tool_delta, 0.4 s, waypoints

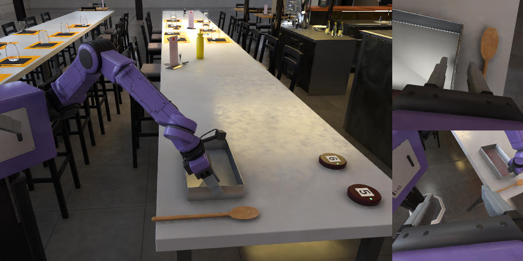R -427 292 616, 31 60 74, 95 -26 -19, 94. L 59 545 777, 48 88 4, 9 0 -100, 42. Camera 601, 0 43 90, 100 0 0

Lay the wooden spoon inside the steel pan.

R500499500 L482557447500496500500
